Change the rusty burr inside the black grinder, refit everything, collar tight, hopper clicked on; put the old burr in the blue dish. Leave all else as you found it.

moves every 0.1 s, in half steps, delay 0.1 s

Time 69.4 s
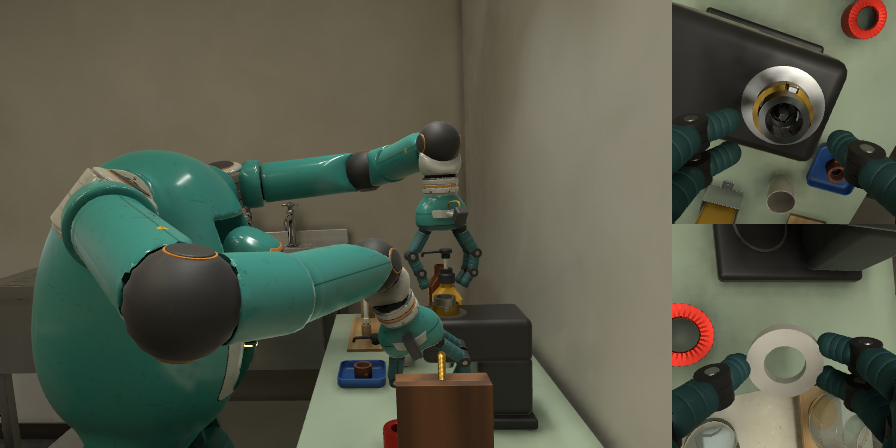C507 R534584429540586530591462487039t500471645i512528647m488527647e468526350 L544551464501600499402501482053t500536645i512466646m488465647e517505533

L487462531495470492500
L483494538493466491500
L483512538493466489500
L485522538495466488500
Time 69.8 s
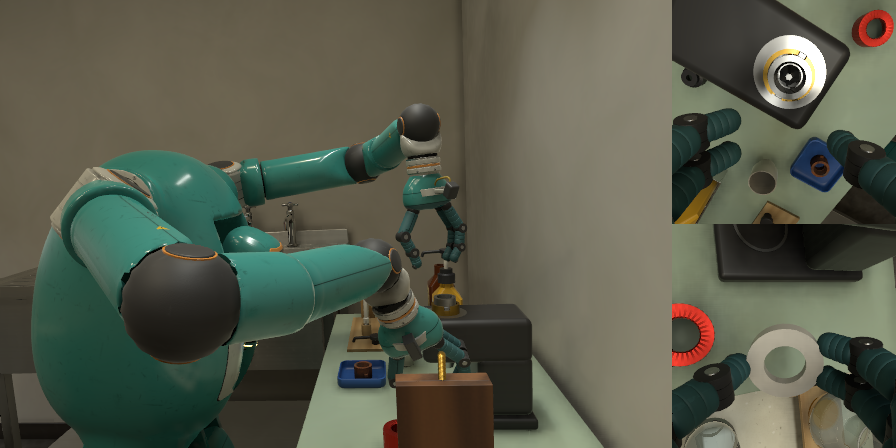C507 R534584429540586530591462487039t500471645i512528647m488527647e468526350 L541545472508600496409506460053t500536645i512466646m488465647e516501543

L485530538495466490500
R500492502498500502500 L483536538493466491500
R503474510494498505500 L483536536493466491500
R508450521491496509500 L483536538495464490500
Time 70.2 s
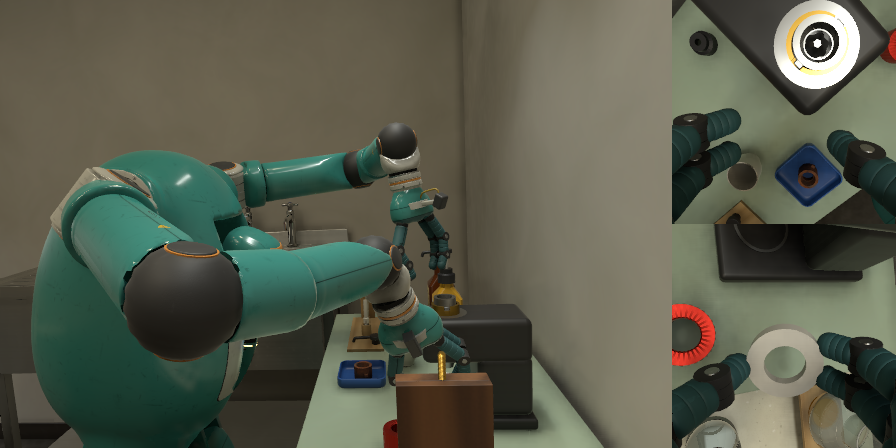C507 R534583429539587529592463487039t500471645i512528647m488527647e468526350 L538551480518598495423510437053t500536645i512466646m488465647e514504555

R511430529489496515500 L485538538495466490500
R511418533486496517500 L485538538493466489500
R511412535484494518500 L483538536493464489500
R512414539484494520500 L483536536495466490500
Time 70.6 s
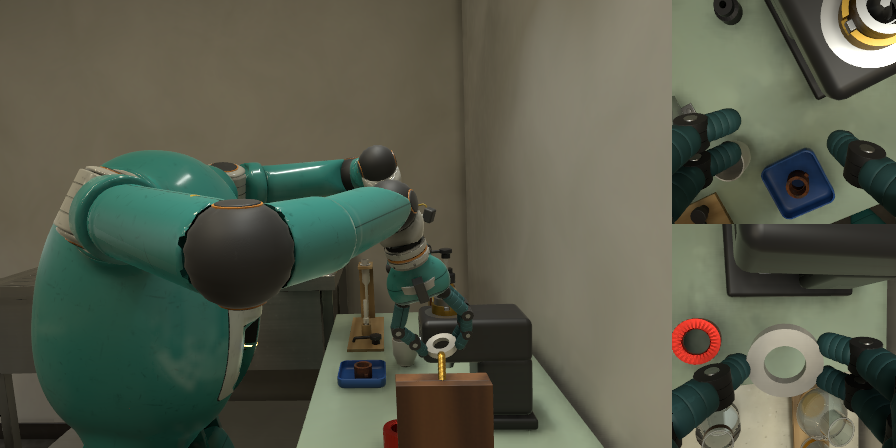C507 R536567435529593522596472494039t500471645i512528647m488527647e479518357 L534559488527596496444512418053t500536645i512466646m488465647e511508564

R517420549484494522500 L483538536495466490500
R520432560484494522500 L485538538493466489500
R523450574482494520500 L485536538493466489500
R526468582482494520500 L485536536493464491500
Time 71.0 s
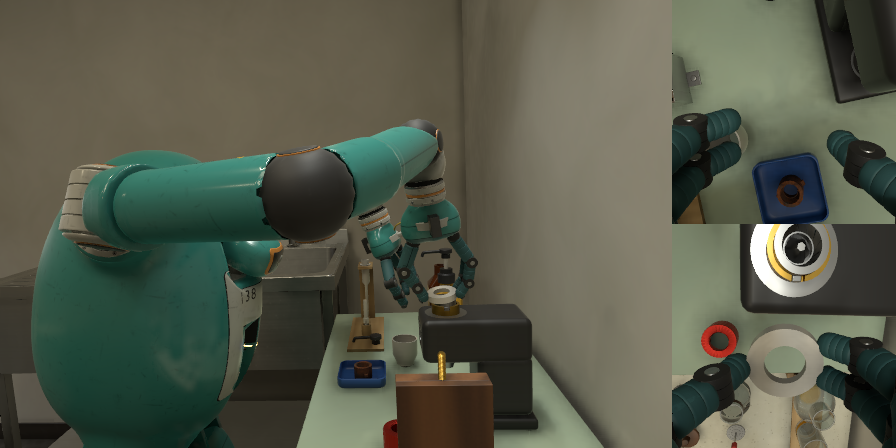C507 R539551447513599511599487501039t500471645i512528647m488527647e493507374 L531568496535594500468512406053t500536645i512466646m488465647e508513571

R523486576486494517500 L483538536495466490500
R520500560489496511500 L483538538495466488500
R514512539493498507500 L483536536493466489500
R506516520 L483536534495466490500
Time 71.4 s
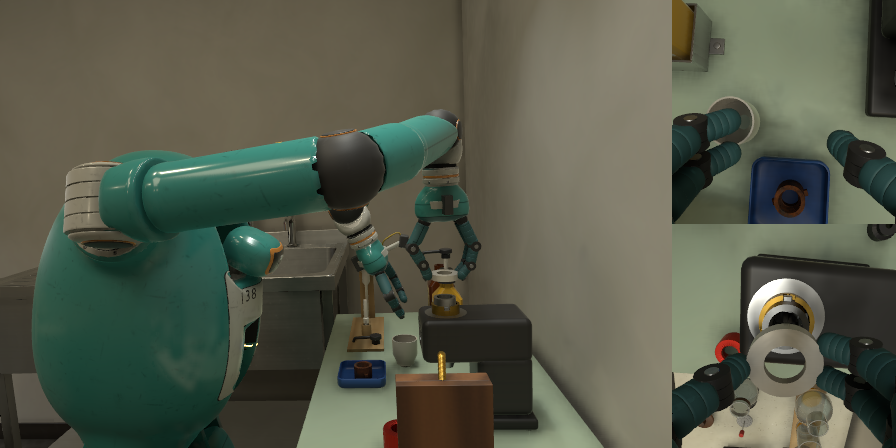C507 R544548462500600501600500505039t500471645i512528647m488527647e503502398 L527576505542591505495508400053t500536645i512466646m488465647e505519576

R503510506 L485538534495466490500
L485536534495466488500
L485536536493466489500
L489534531495470490500
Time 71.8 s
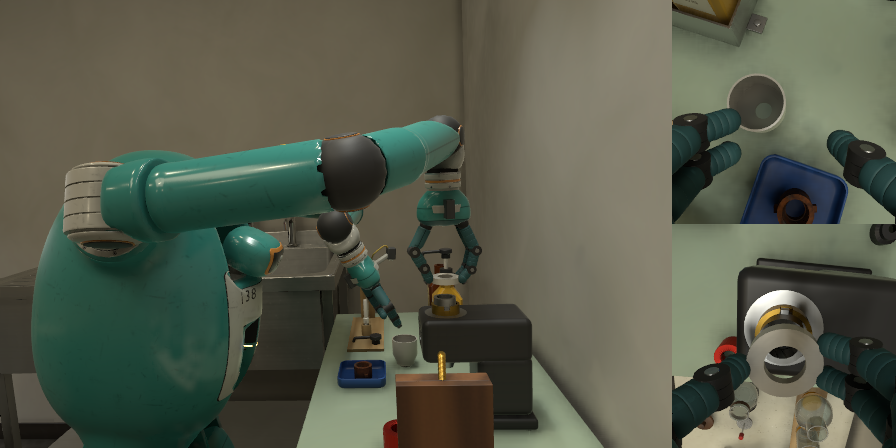C507 R545550463500600500600500505039t500471645i512528647m488527647e504503402 L524584513547587513522503402053t500536645i512466646m488465647e502527579

L496534524497478494500
L502528516498488496500
L503514508
L502504502500498500500
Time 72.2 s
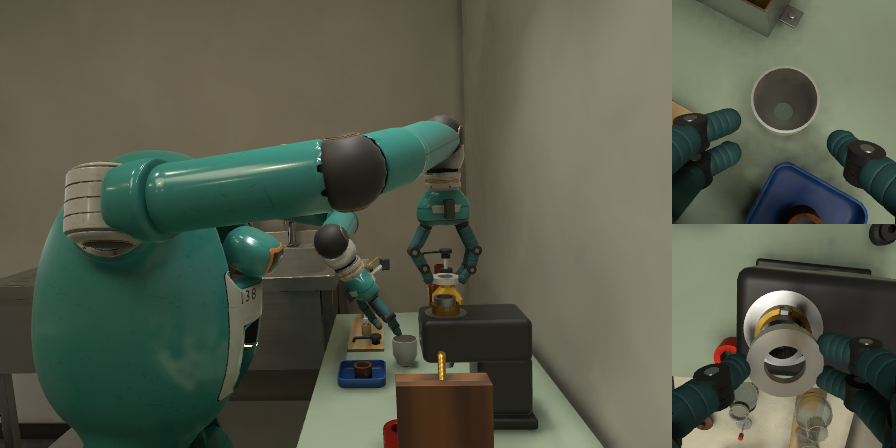C507 R545550463500600500600500505039t500471645i512528647m488527647e504503401 L523591517548586518535499406053t500536645i512466646m488465647e499532581

hold
hold
R500502500
R500506500
R498510500
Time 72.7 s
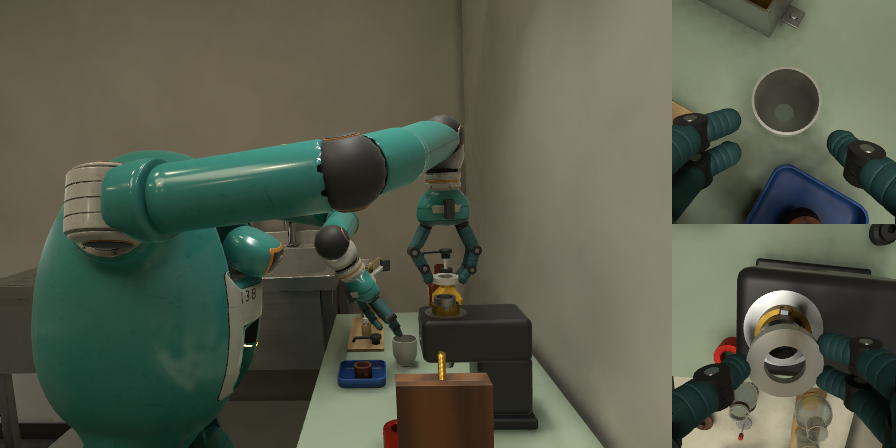C507 R545550463500600500600500505039t500471645i512528647m488527647e504503401 L524591518548586518536499407053t500536645i512466646m488465647e499533581

R498512498
R500512498
R500510500
R500510500
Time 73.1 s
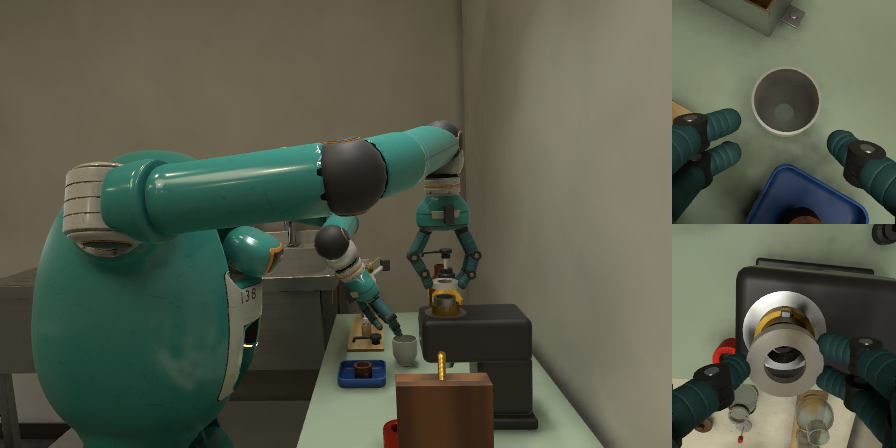C507 R544553463500600500600500505039t500471645i512528647m488527647e504504401 L524591517548586518536499407053t500536645i512466646m488465647e499533581

R500510500
R500510500
R500508500
R500508500
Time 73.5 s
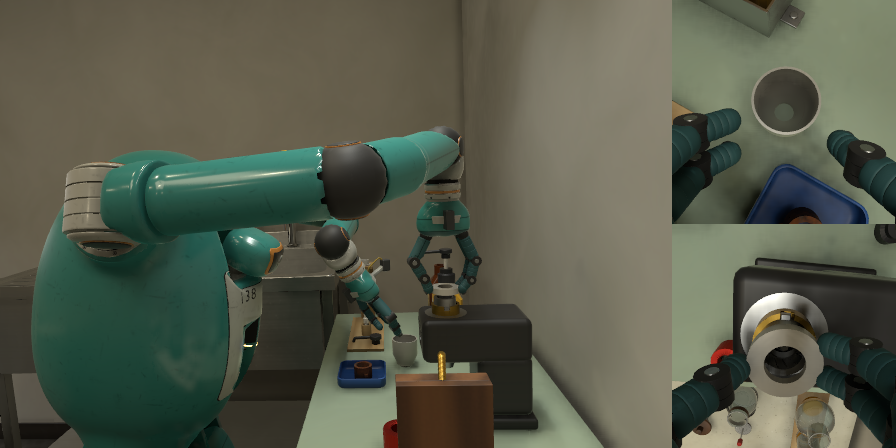C507 R544555463500600500600500505039t500471645i512528647m488527647e504505401 L524591517548586518536499407053t500536645i512466646m488465647e499533581

R500510500
R500510500
R500510500
R500508500
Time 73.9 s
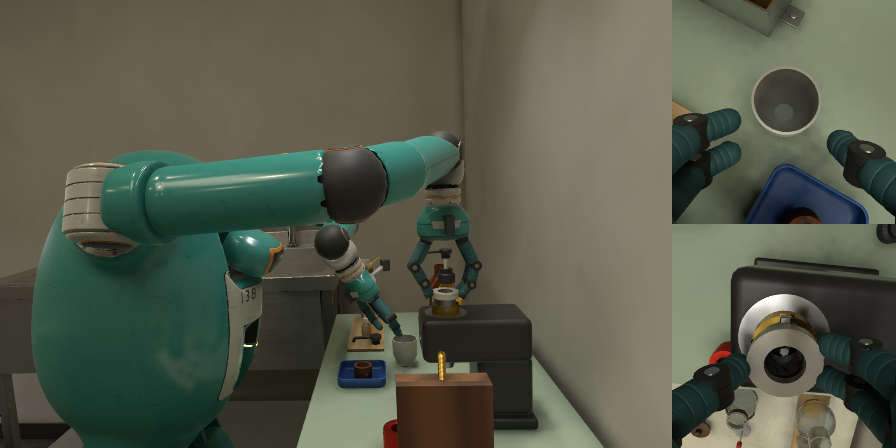C507 R544557463500600500600500505039t500471645i512528647m488527647e504506400 L524591517548586518536499407053t500536645i512466646m488465647e499533581

hold
hold
Rt500505499i500496499m500496499
Rt500502500i500499500m500499500
Rt500499500i500501500m500501500
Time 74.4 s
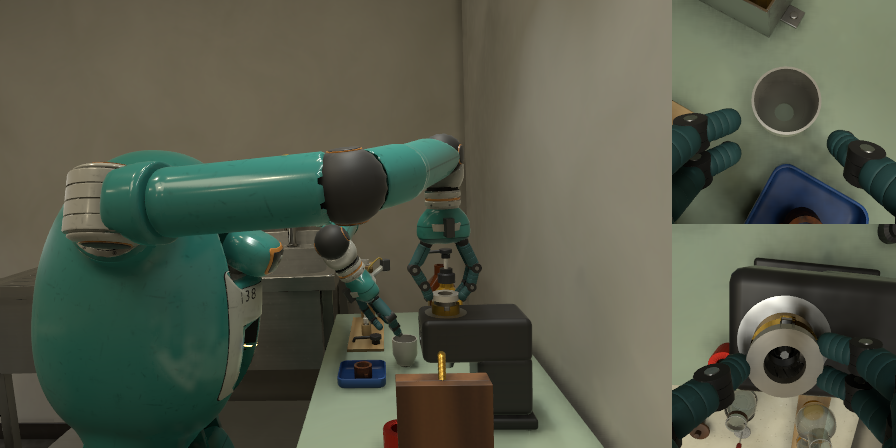C507 R544558463500600500600500505040t500471645i512528647m488527647e504507400 L524591517548586518536499407053t500536645i512466646m488465647e499533581

Rt500498500i500502500m500502500
Rt500497500i500503500m500504500
Rt500496500i500504500m500505500
Rt500489500i500511500m500512500
Rm500511500
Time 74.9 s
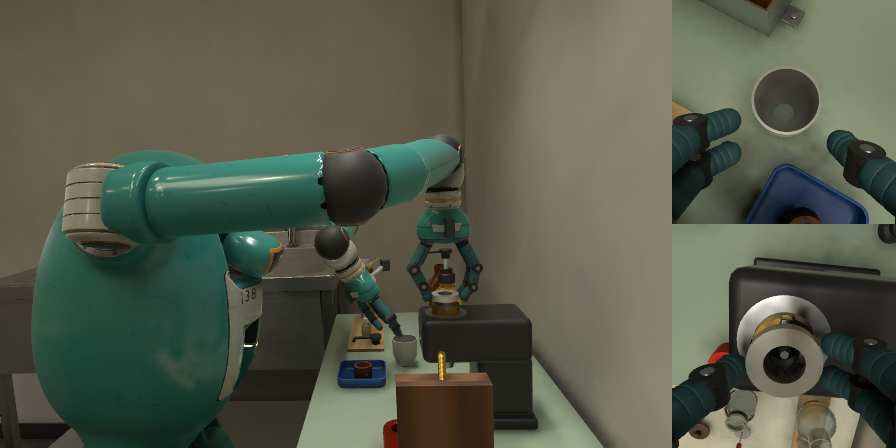C507 R544558463500600500600500505046t500467646i512531647m488530647e504507400 L524591517548586518536499407053t500536645i512466646m488465647e499533581

hold
hold
hold
hold
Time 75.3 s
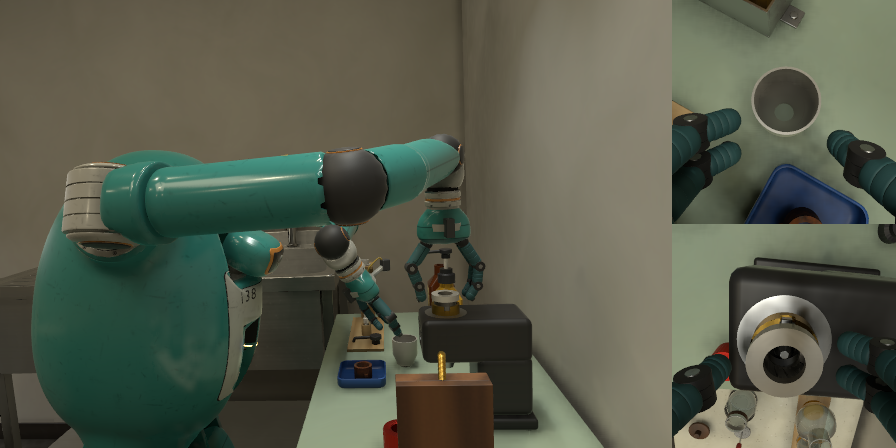C507 R544558463500600500600500505066t500458646i512541647m488541647e504507400 L524591517548586518536499407053t500536645i512466646m488465647e499533581

R500496500
R498478500
R496458498
R487462487
R475478472
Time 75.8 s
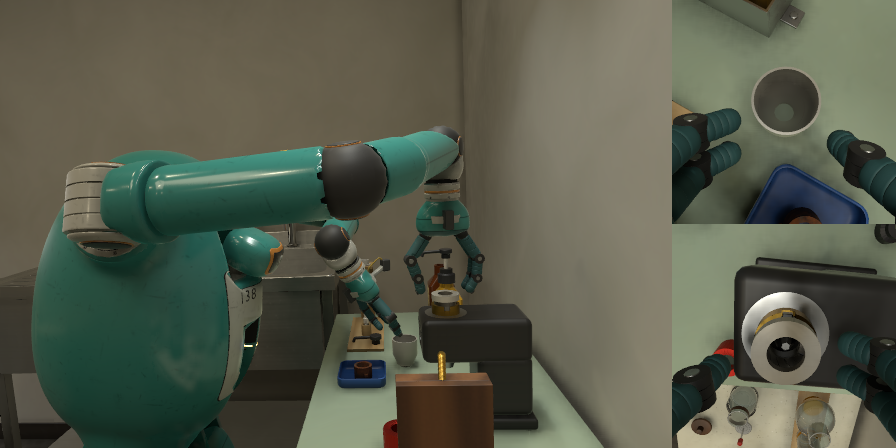C507 R544553463500600500600500505066t500458646i512541647m488541647e504504400 L524591517548586518536499407053t500536645i512466646m488465647e499533581

R457494452
R442506437
R435528434500498500500
R438548436
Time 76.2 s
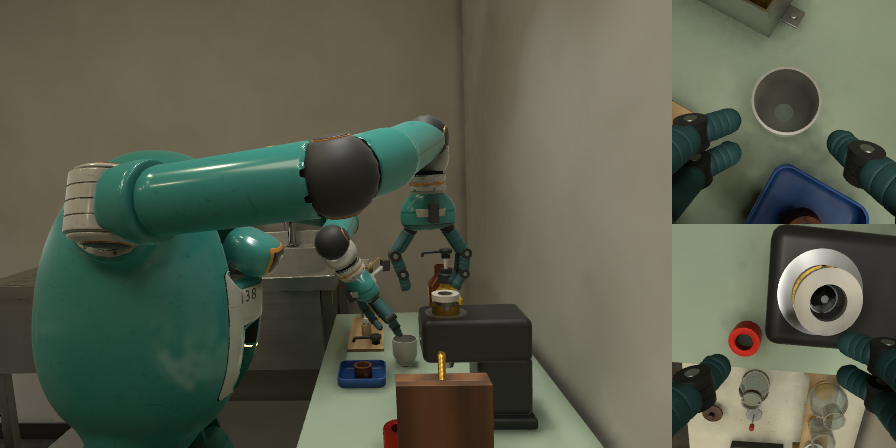C507 R535551453501600500600499505066t500458646i512541647m488541647e500504388 L524591518548586518536499407053t500536645i512466646m488465647e499533581

R449570445
R462584457
R473596470
R480602478498500502500
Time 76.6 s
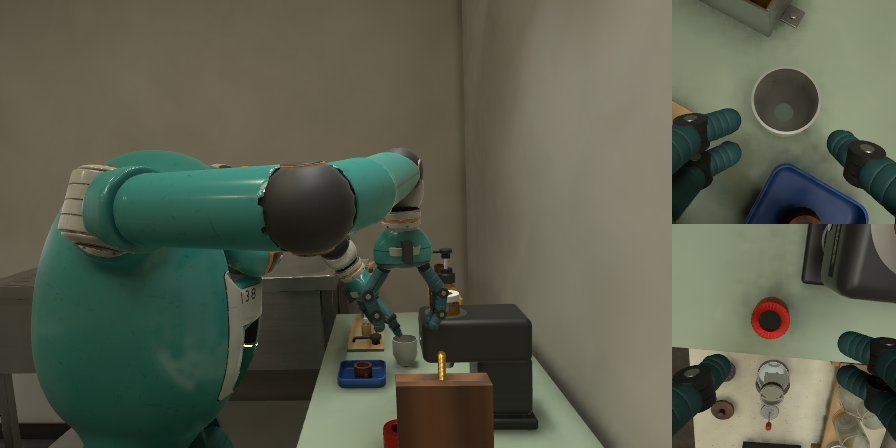C507 R523566441501600500600499506066t500458646i512541647m488541647e492511373 L524591517548586518536499407053t500536645i512466646m488465647e499533581

R487600485
R491594493
R496576496
R500556498
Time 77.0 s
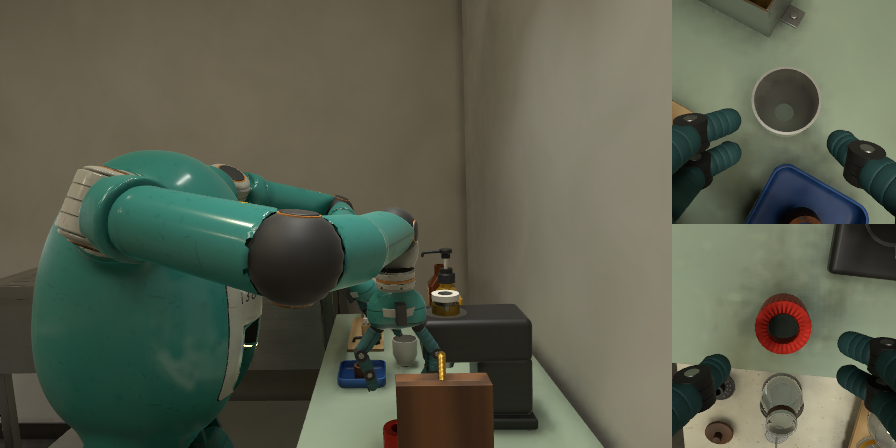C507 R520588437500600500600500506066t500458646i512541647m488541647e489523370 L524591517548586518536499407053t500536645i512466646m488465647e499533581

R500530500
hold
hold
hold
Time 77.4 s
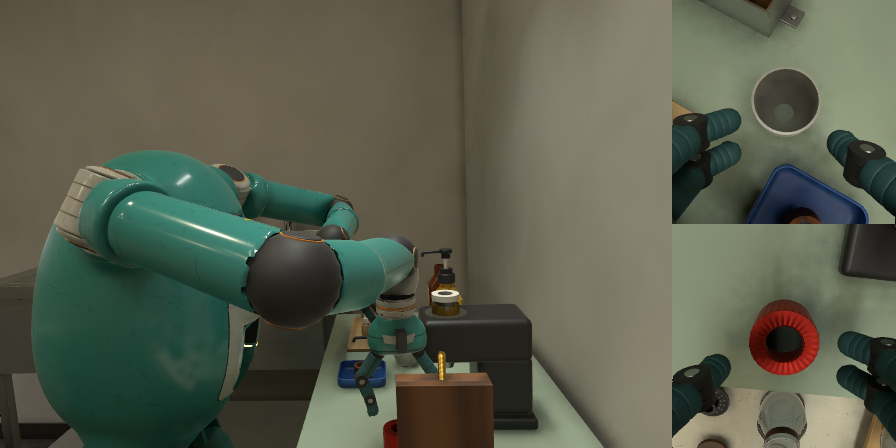C507 R519595437500600500600500506066t500458646i512541647m488541647e489527370 L524591517548586518536499407053t500536645i512466646m488465647e499533581

R500526498
R500550498
R500556500500500498500
R502546500
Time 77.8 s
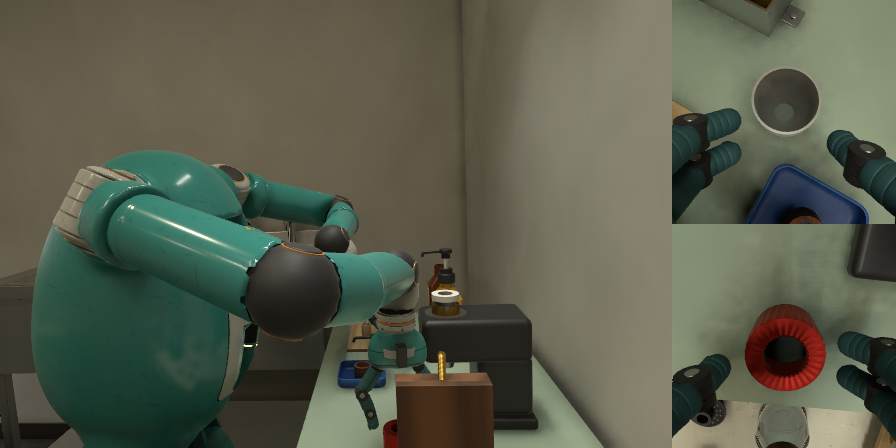C507 R519602437500600500600500507066t500458646i512541647m488541647e488530371 L524591517548586518536500407053t500536645i512466646m488465647e499533581

R500528500
hold
hold
hold
Rt500508500i500492500m500492500
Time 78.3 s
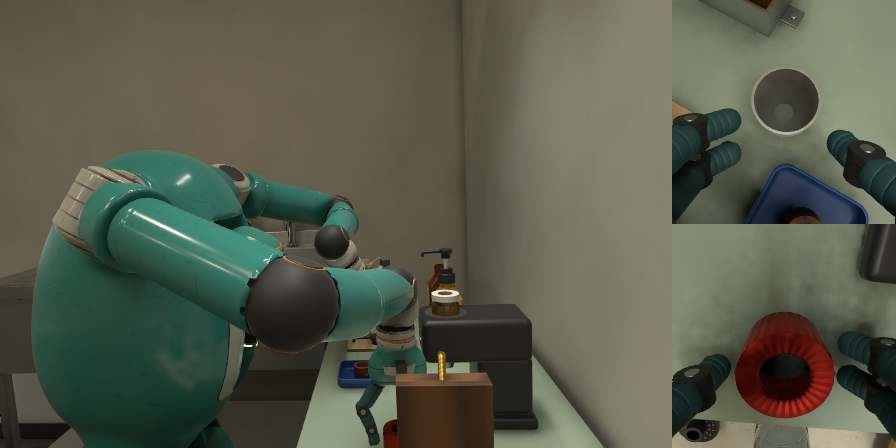C507 R519607437500600500600500507066t500458646i512541647m488541647e488534371 L524591517548586518536499407053t500536645i512466646m488465647e499533581

Rt500512500i500488500m500488500
Rt500512500i500488500m500488500
Rt500504500i500497500m500497500
Rt500512497i500491498m500491498
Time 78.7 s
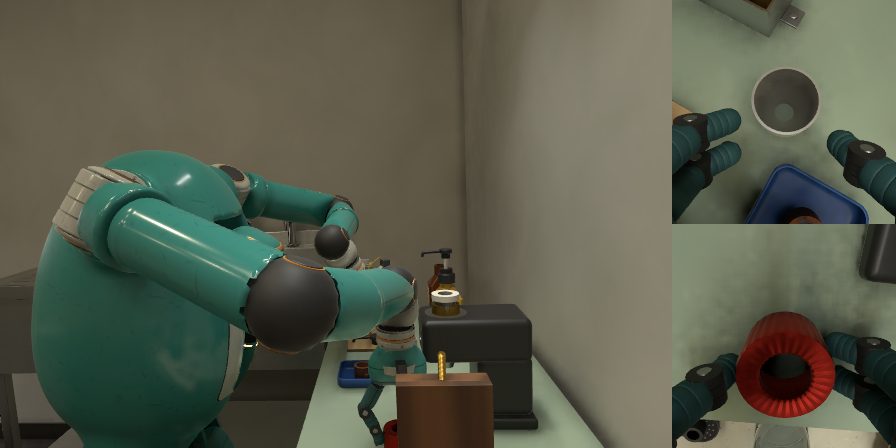C507 R519607437501600500600499507050t500466646i512533647m488533647e488534371 L524591517548586518536499407053t500536645i512466646m488465647e499533581

Rt500526491i500481494m500481494
Rt500535485i500473491m500473491
Rt500534486m500474492
R500486500t500535486i500471491m500471492
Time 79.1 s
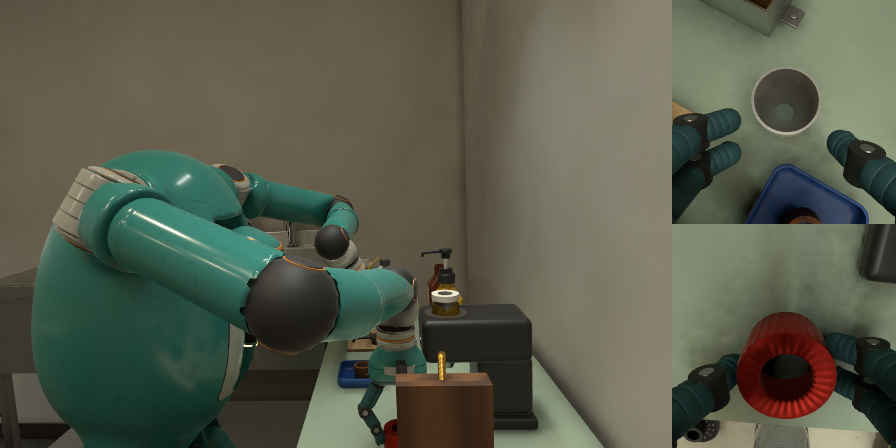C507 R519607437501600500600500507047t500468645i512532647m488532646e488534371 L524591517548586518536499407053t500536645i512466646m488465647e499533581

R500462500m500471491
R502434502
R502414502500498500500
R504402504500496502500
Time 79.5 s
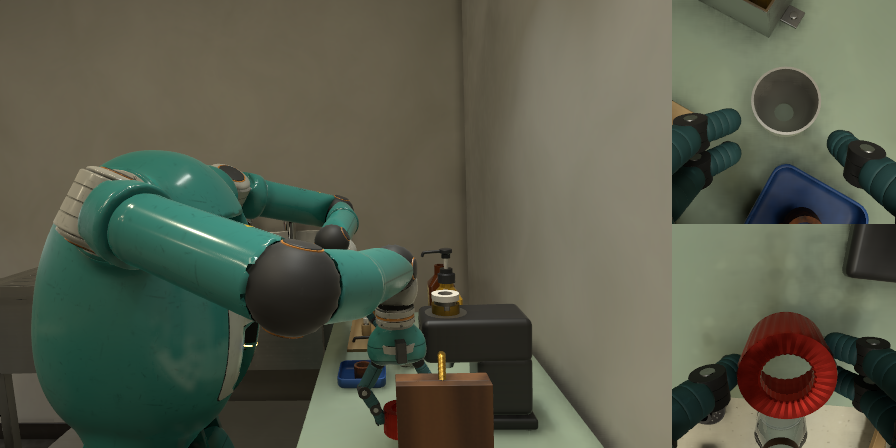C507 R520597437501600500600499507047t500468645i512532647m488532646e488529370 L524591517548586518536499407053t500536645i512466646m488465647e499533581

R507398507500494502500
R511396511500492500500
R513398515500490500500
R516400519500486502500
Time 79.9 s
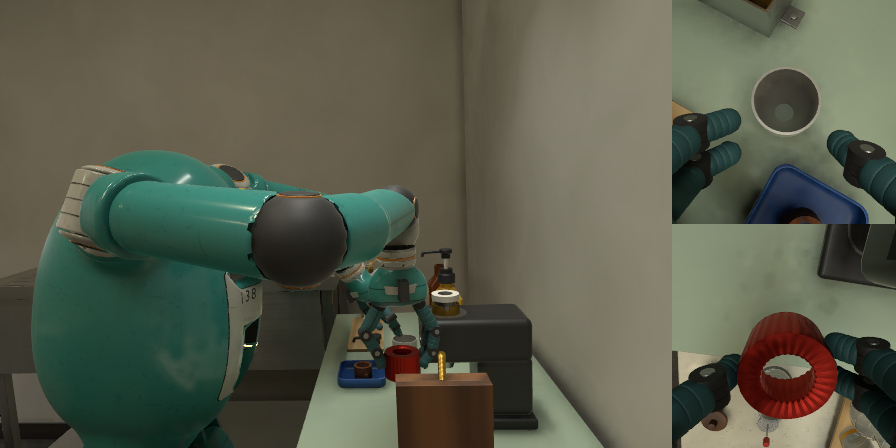C507 R522574439501600500599499512046t500468645i512532647m488532646e490517370 L524591517548586518536499407053t500536645i512466646m488465647e499533581

R520402524500482500500
R527406532500478500500
R536414537500476500500
R547432550500474500500
